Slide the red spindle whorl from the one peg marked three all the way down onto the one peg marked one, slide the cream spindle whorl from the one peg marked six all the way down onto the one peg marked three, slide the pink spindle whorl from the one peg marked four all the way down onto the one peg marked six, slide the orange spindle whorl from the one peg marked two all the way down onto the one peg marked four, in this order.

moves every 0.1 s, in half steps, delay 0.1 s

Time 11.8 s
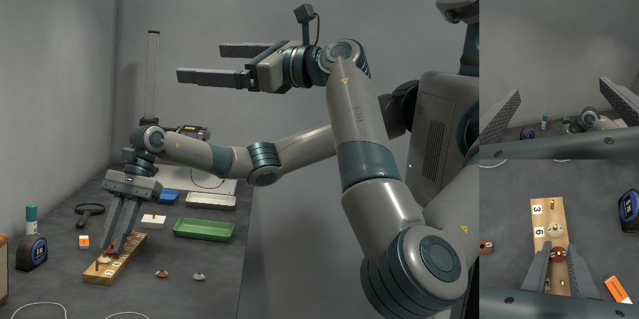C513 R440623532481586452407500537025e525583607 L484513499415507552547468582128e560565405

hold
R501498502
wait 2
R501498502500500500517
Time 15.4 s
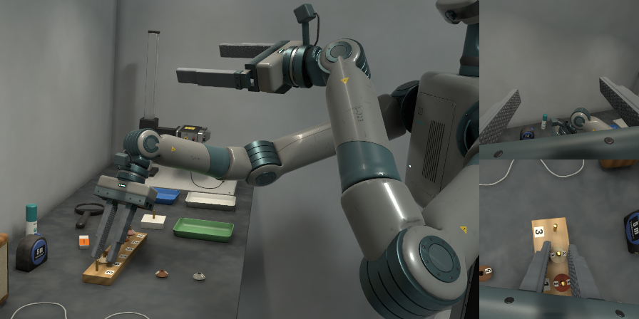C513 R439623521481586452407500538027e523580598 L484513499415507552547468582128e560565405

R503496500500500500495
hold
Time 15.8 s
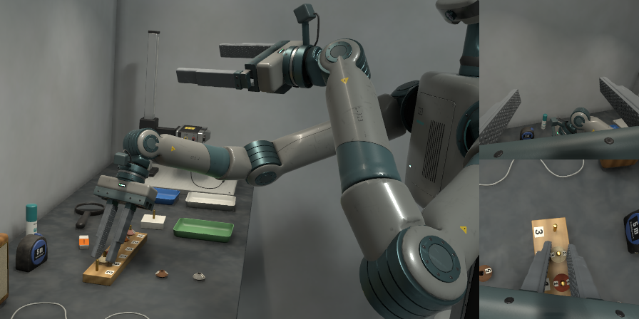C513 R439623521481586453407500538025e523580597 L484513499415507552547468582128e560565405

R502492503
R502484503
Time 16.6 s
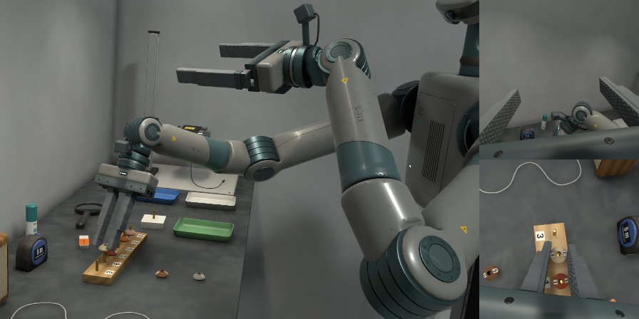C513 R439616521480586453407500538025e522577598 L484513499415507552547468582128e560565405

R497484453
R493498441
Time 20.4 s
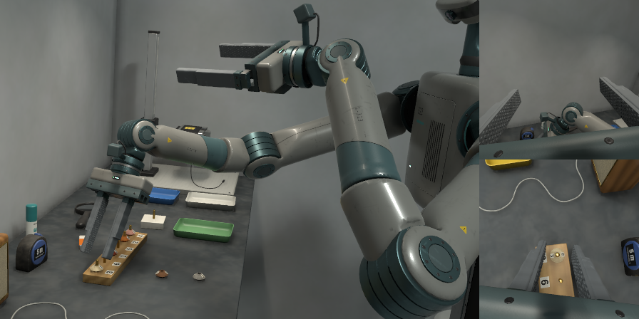C513 R437615511480586452407500538041e521573589 L484513499415507552547468582128e560565405

R517482612
R519498626
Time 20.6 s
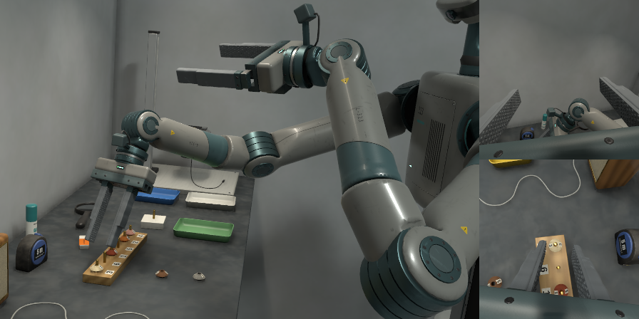C513 R438612519480586453408500538041e521574594 L484513498415507552547468582128e560565405

R521504629e519534597
R521508629e524532593
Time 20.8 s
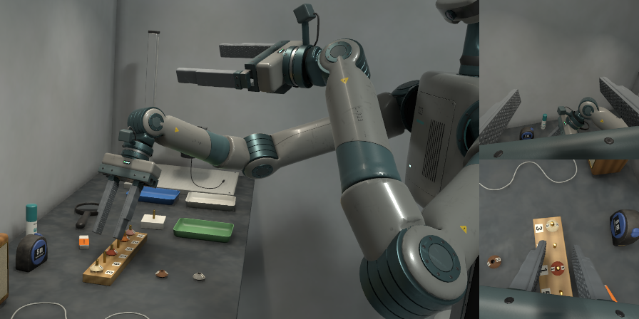C513 R439612529480586452408500538041e522577604 L484513499415507552547468582128e560565405

R520508627e524526591
R519508626e525520588
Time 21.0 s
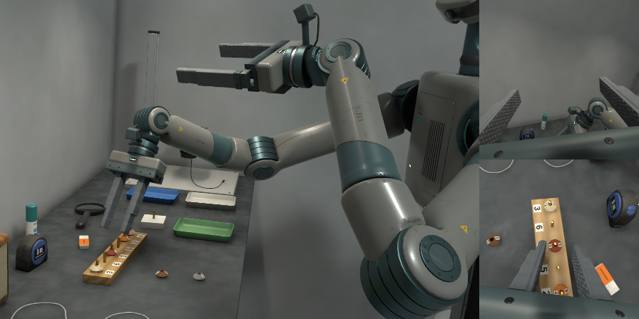C513 R441613540480586452408500538041e524580612 L484513499415507552547468582128e561565405

R518508614502500499500e522514577
R517506598e520510564
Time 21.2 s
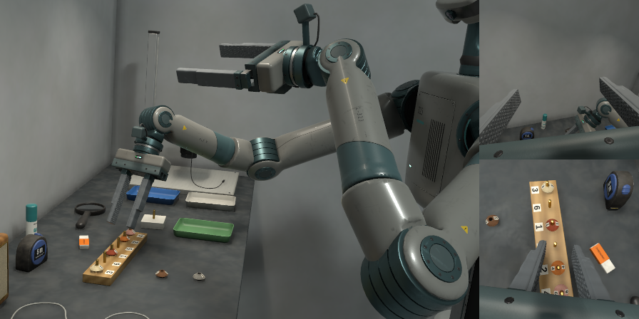C513 R442614551480586452408500538041e526582620 L484513499415507552547468582128e561565404

R513504574
R509502552
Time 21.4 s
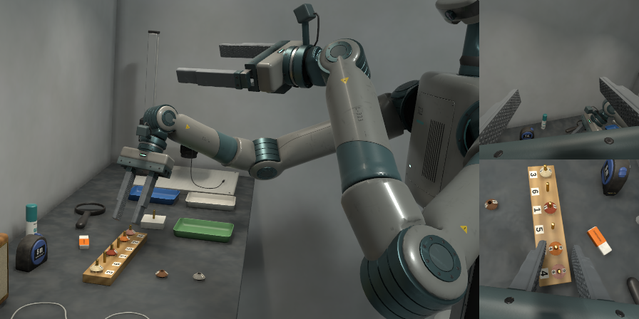C513 R443614559480586453408500538041e528583627 L484513499415507552547468582128e560565405

hold
R505498514
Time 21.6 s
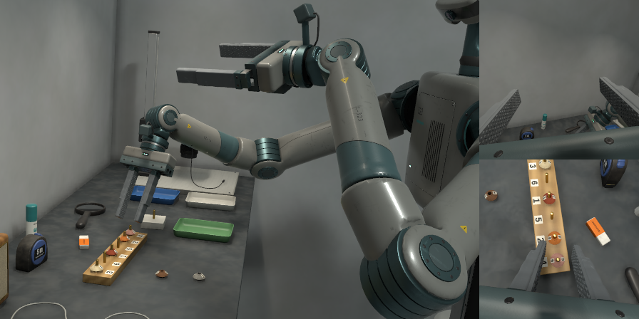C513 R444615563480586453408500538041e529584630 L484513499415507552547468582128e560565405

hold
hold
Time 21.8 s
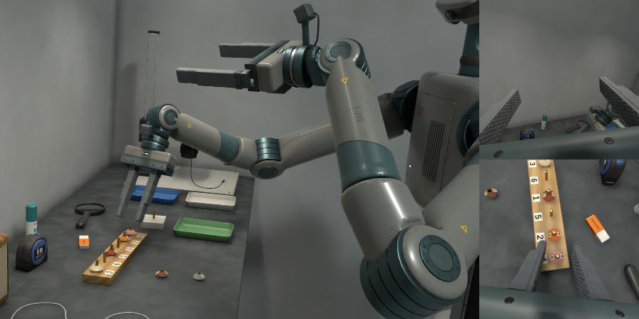C513 R444615564480586453408500538041e530584631 L484513499415507552547468582128e560565405

hold
R503510500
R503522500
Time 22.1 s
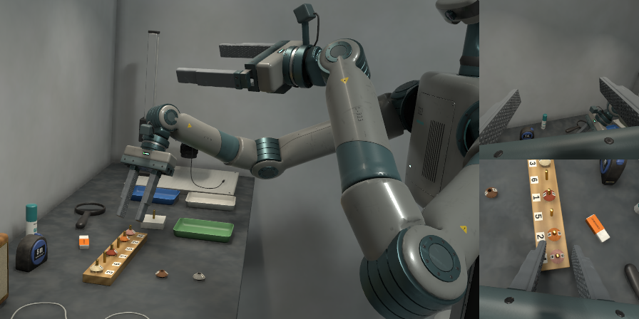C513 R444615564481586453408500538041e530584631 L484513499415507552547468582128e560565405

R503536500
R501540502500500500491
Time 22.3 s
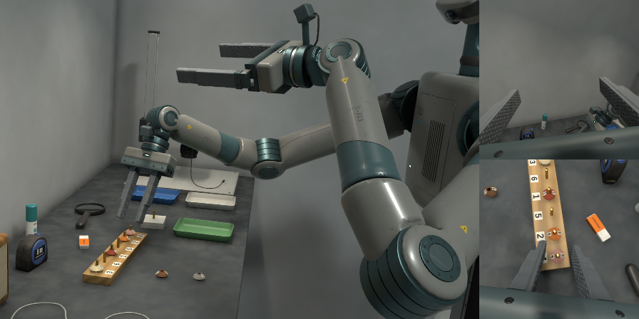C513 R444616564481586453408500538041e530585631 L484513499415507552547468582128e560565405

R501536502
R503526500
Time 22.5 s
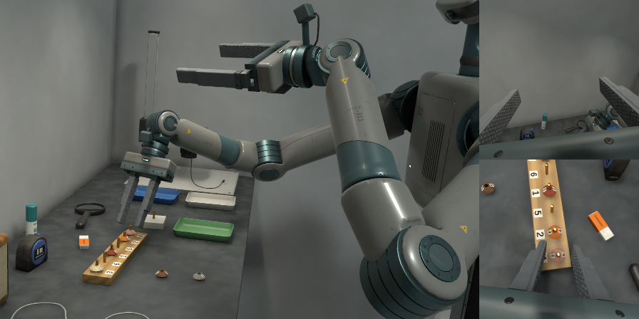C513 R444620564481586453408500538032e531586631 L484513499415507552547468582128e560565405

R503514500
hold
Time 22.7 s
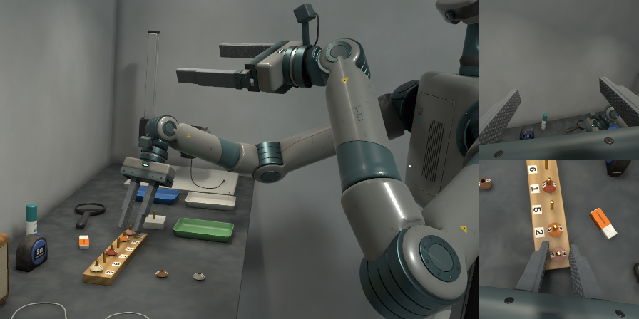C513 R444623564481586453408500538032e531587631 L484513499415507552547468582128e560565405

hold
R501498502500500500495
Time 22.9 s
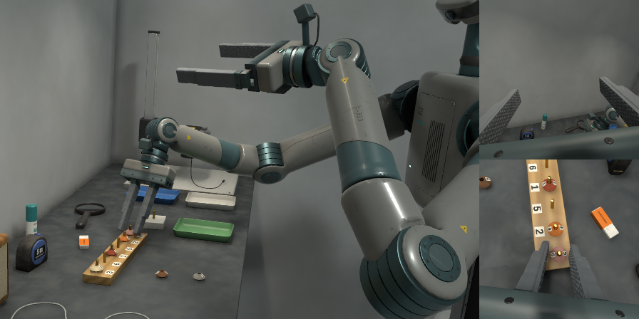C513 R444623564481586453408500538032e531587631 L484513499415507552547468582128e560565405

hold
hold
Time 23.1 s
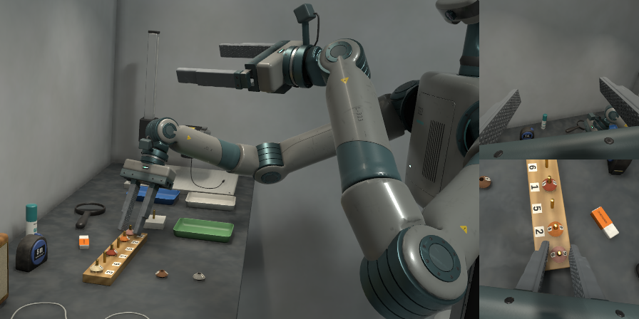C513 R444623564481586453408500538031e532587631 L484513499415507552547468582128e560565405

hold
R503498500500500500495
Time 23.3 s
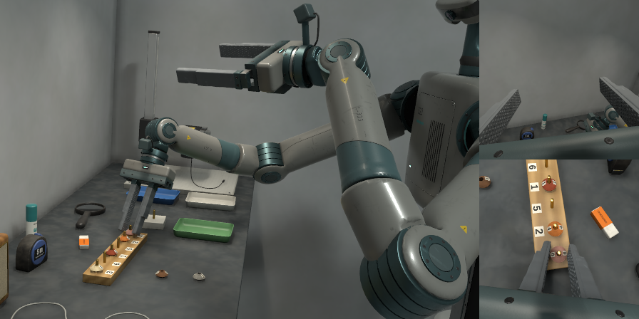C513 R444623564481586453408500538027e531587631 L484513499415507552547468582128e560565405

hold
hold
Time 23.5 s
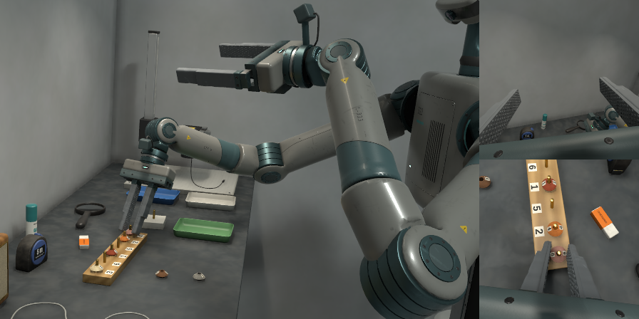C513 R444623564481586453408500538025e531587631 L484513499415507552547468582128e560565405

hold
R503490500
R501482502
R501472502
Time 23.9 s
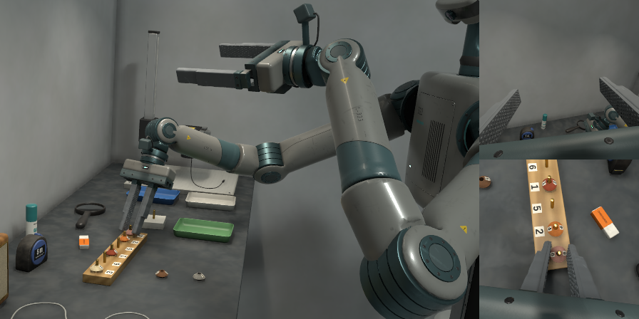C513 R444623564481586453408500538025e531587631 L484513499415507552547468582128e560565405

R501466502
R503460500
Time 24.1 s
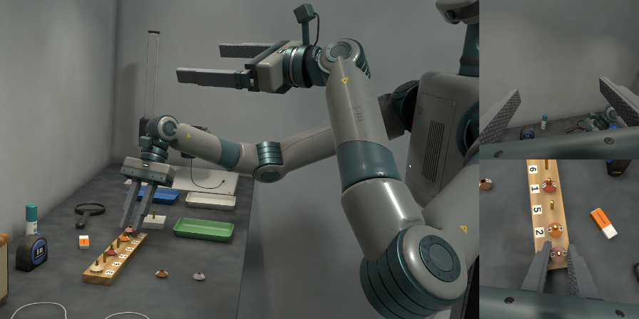C513 R444621564481586453408500538025e531586631 L484513499415507552547468582128e560565405

R502456499
R501460487
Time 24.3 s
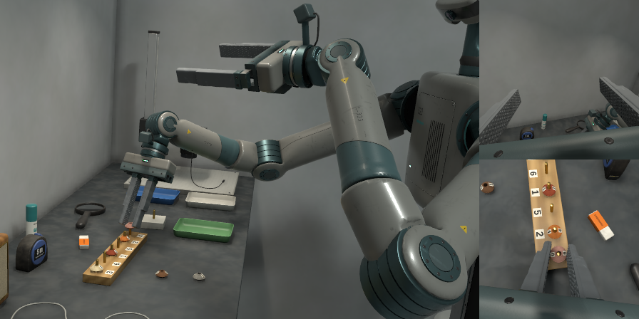C513 R444618564481586453408500538025e530585632 L484513499415507552547468582128e560565405

R498468470e484488470
R494480436e479490446
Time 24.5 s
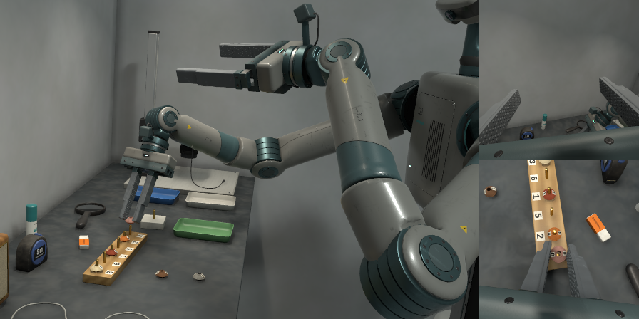C513 R444615563481586453408500538025e529583631 L484513499415507552547468582128e560565405

R491490406e475488425
R486496385e472484410
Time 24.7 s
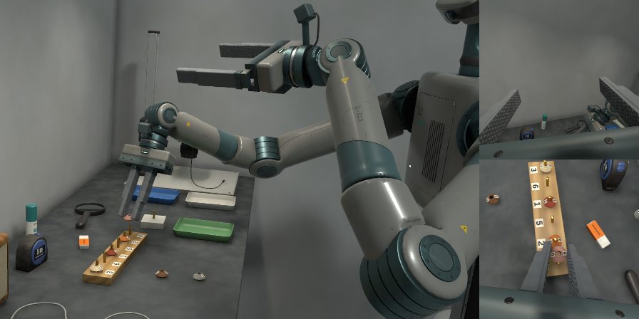C513 R444613559481586453408501538025e528583628 L484513499415507552547468582128e560565405

R485496377e473480402
R485496377e476478400
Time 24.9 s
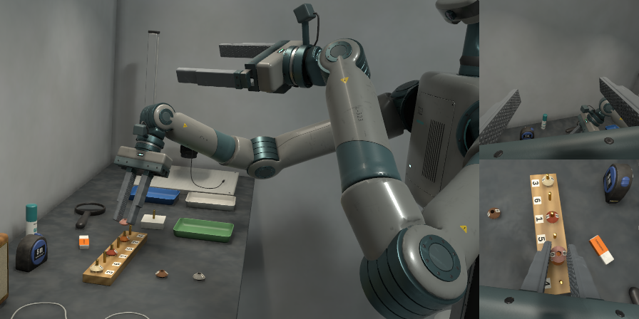C513 R443613550482586453407501538025e526581621 L484513499415507552547468582128e560565405

R487498380
R487500394
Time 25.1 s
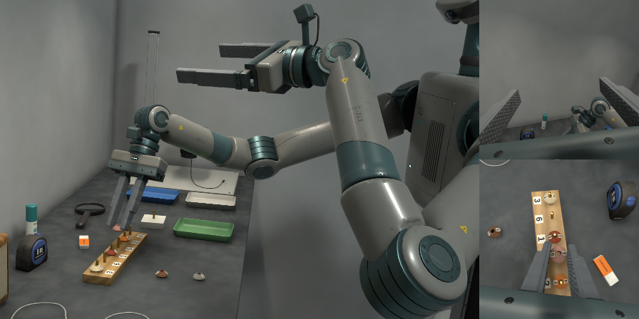C513 R441613539482586453407501538025e523580612 L484513499415507552547468582128e560565405

R490506412
R494512443
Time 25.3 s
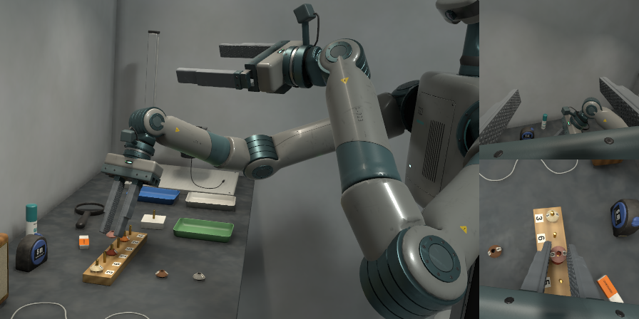C513 R440613529482586453407501538025e522577605 L484513499415507552547468582128e560565405

R498518470
R500516490
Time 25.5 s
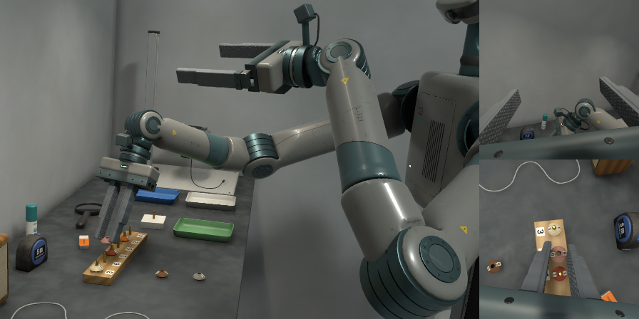C513 R439614523481586453407501538025e521576599 L484513498415507552547468582128e560565405

R502508499
hold
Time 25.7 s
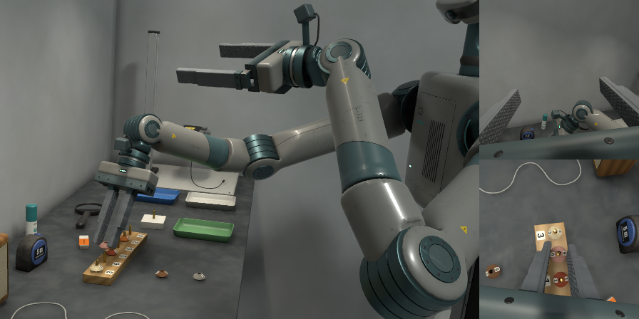C513 R439616521481586453408500538025e522576598 L484513499415507552547468582128e560565405

hold
hold
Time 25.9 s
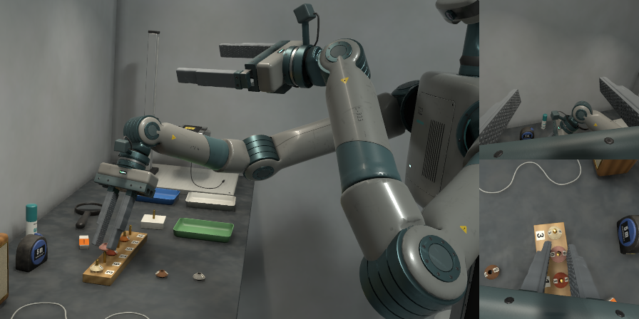C513 R439616521481586453408500538025e522577598 L484513499415507552547468582128e560565405

R503500500
R503502500
R503506500
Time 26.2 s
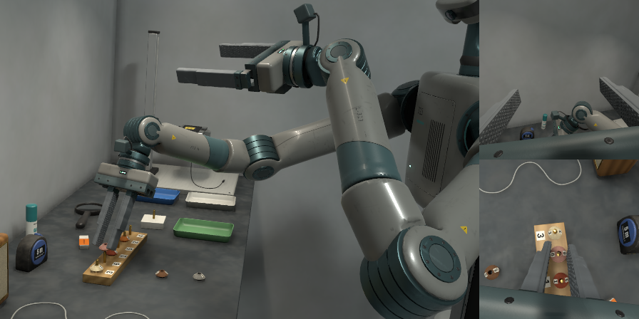C513 R439616521481586453408500538025e522577598 L484513499415507552547468582128e560565405

R501508502
R501514502
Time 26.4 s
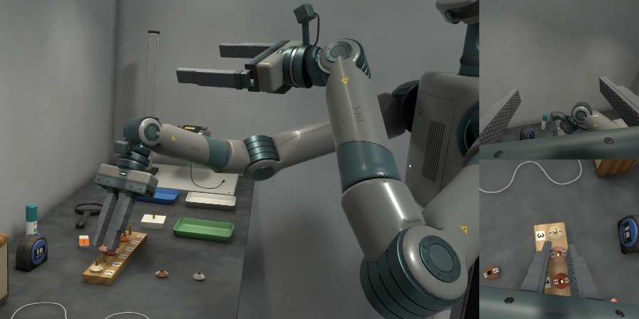C513 R439617521481586453408500538025e522577598 L484513499415507552547468582128e560565405

R502518503
R504522502
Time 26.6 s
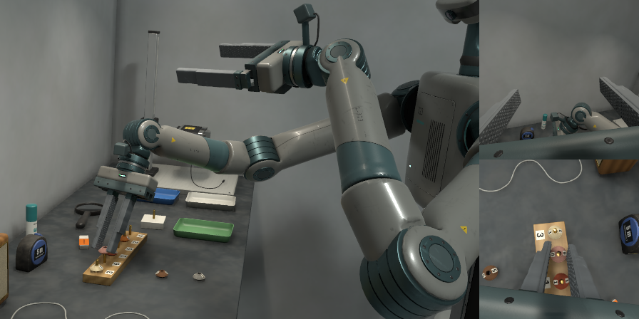C513 R439619521481586453408500538025e522577598 L484513499415507552547468582128e560565405

R502522503
R501518502
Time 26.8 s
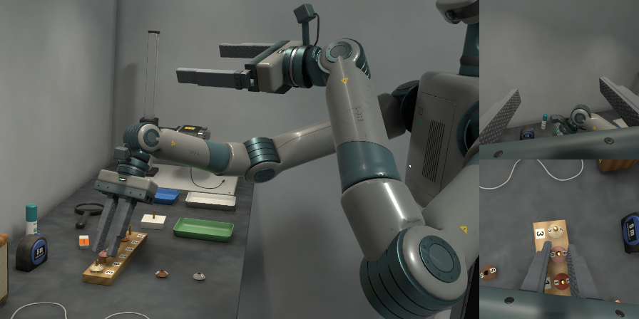C513 R439621521481586453408500538025e522578598 L484513499415507552547468582128e560565405

R501514502
R503508500
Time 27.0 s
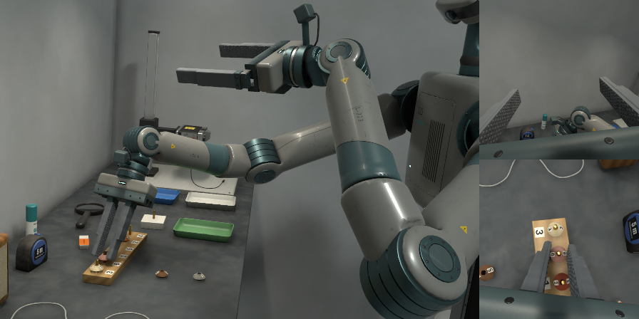C513 R439622521481586453408500538025e523579598 L484513499415507552547468582128e560565405

hold
hold
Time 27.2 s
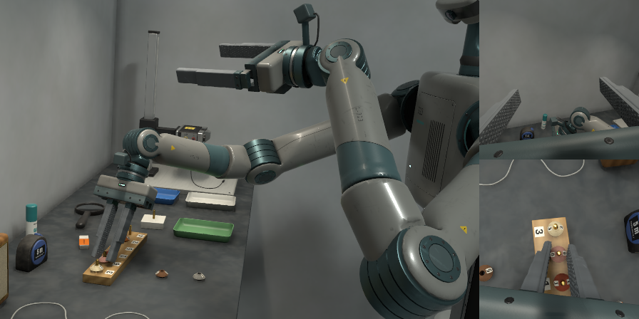C513 R439623521481586453408500538025e523579598 L484513499415507552547468582128e560565405

hold
R502498503500500500516
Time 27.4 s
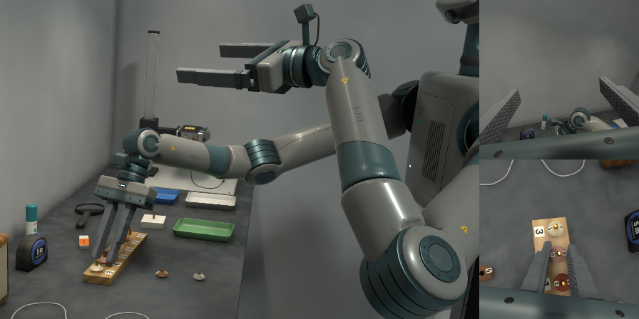C513 R439623521481586453408500538025e523579598 L484513499415507552547468582128e560565405

hold
hold
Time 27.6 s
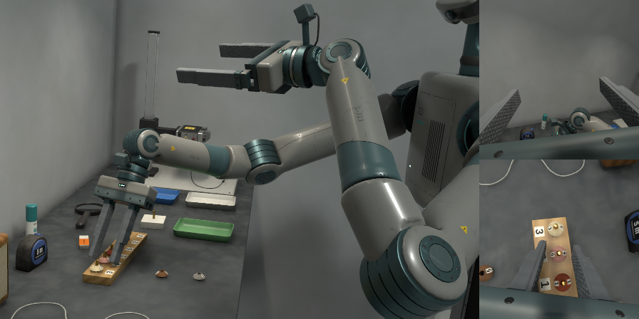C513 R439624521481586453408500538041e523579598 L484513499415507552547468582128e560565405

R503496500
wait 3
R502486503
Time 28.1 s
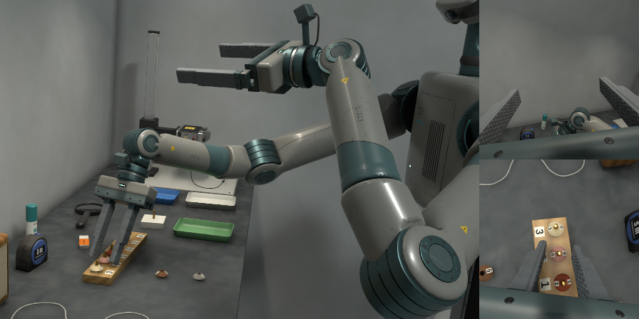C513 R439623521481586453408500538041e523579598 L484513499415507552547468582128e560565405

R502472503
R503448505
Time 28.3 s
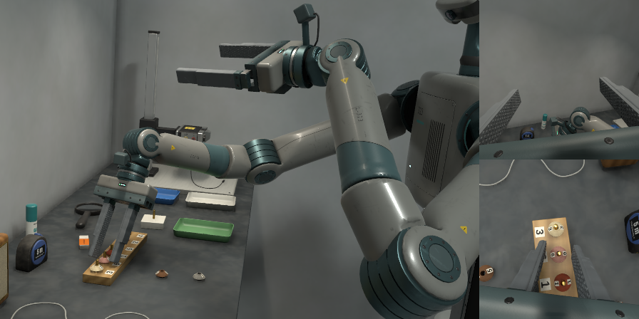C513 R439623521481586453408500538041e523579598 L484513499415507552547468582128e560565405

R504432512e491476504
R508440546e498492533
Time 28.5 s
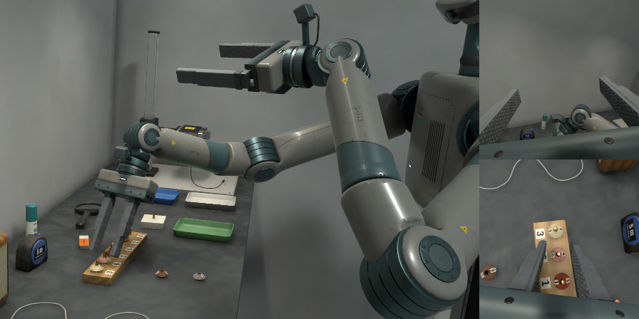C513 R439618521481586453408500538041e522578598 L484513499415507552547468582128e560565405

R513462586
R517490615
